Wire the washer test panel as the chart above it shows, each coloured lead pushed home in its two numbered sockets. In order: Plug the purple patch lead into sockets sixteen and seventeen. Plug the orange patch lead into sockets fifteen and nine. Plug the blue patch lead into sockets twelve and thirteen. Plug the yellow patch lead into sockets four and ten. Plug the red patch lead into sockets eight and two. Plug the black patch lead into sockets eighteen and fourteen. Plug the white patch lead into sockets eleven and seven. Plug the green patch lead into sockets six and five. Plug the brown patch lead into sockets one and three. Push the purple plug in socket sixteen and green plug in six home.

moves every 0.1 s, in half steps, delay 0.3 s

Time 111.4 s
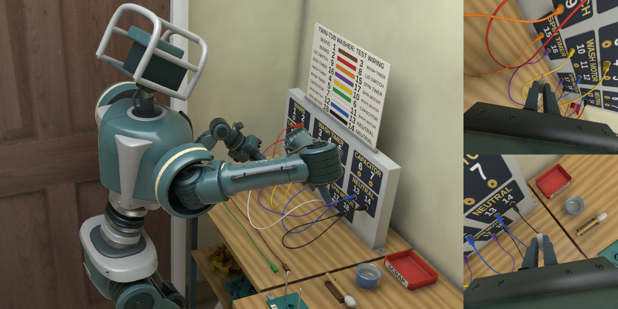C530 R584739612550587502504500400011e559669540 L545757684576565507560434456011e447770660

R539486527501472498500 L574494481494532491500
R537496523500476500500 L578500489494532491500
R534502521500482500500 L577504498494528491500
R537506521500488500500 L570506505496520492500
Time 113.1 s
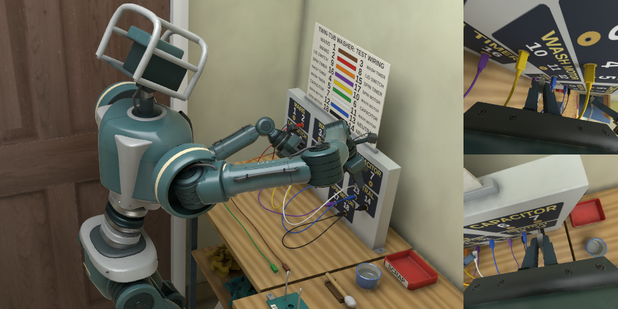C530 R607734626546587520541500409011e561672543 L582756680578553467526423441011e474755673

R526502511 L525500513
R528502512 L528500512
R531502512 L528500512
R531502512 L524502512
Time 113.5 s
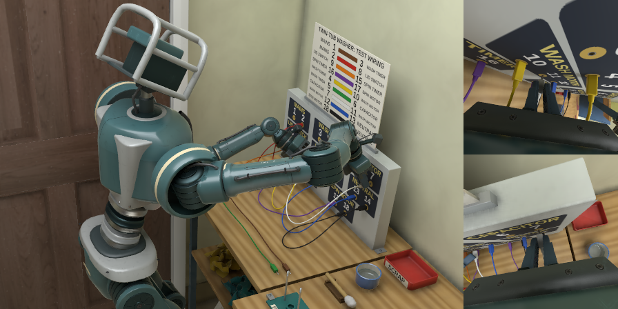C530 R610735627545587520541500409011e562674546 L586757681578553467526423441011e477752674

R523502509 L520502509
R519502508e499494502 L517502507
R514502505e498492496 L513502506
R508502503 L506502502
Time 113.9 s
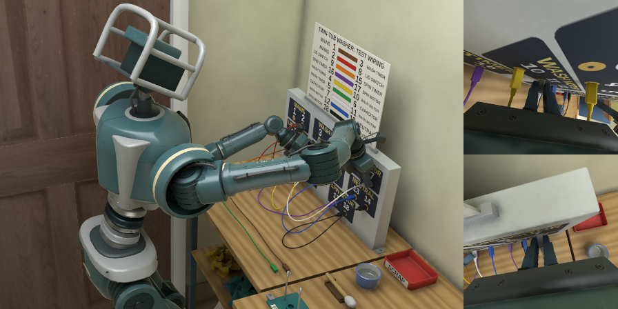C530 R612735628544588519541499409011e562675549 L588756682577554465527424441011e480749675

R503502499 L500502500
R500502500
hold
hold
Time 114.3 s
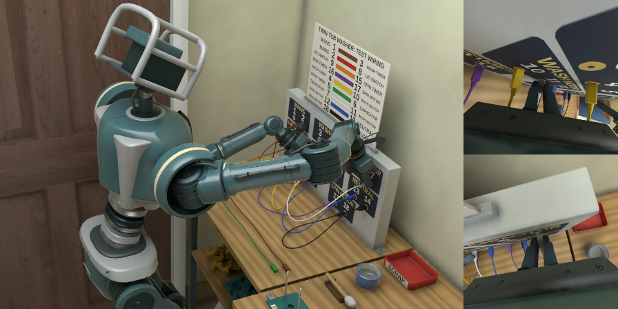C530 R612735628544587520541500409011e562674548 L588756682577553466527424441011e479750675

hold
L500500500
R500502500
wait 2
R500504500500500500510 L500500500500500500513
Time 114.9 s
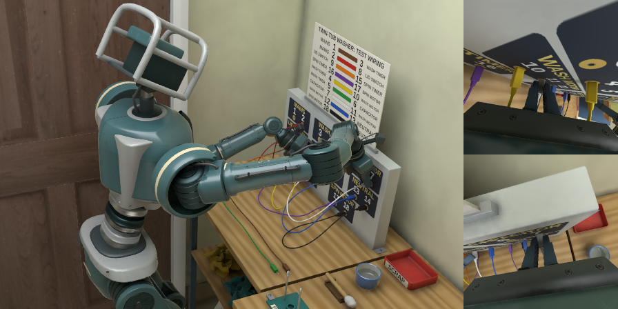C530 R612735628546587520541500409011e562674547 L588757682578553467526423441011e478751675

R500504500500500500506
hold
hold
R495494497 L493498500
R487490494 L483496500
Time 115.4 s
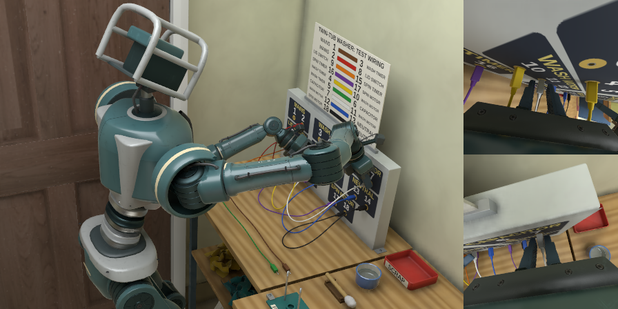C530 R612736628546587520541500409017e562674547 L588757682578553467527423441024e478751675

R473482486500502500500 L466488500500498500500
R456474479500506500500 L445480498501496503500
R446474470500514500500 L433476495501490506500
R443484466500524500500 L431474494503484507500
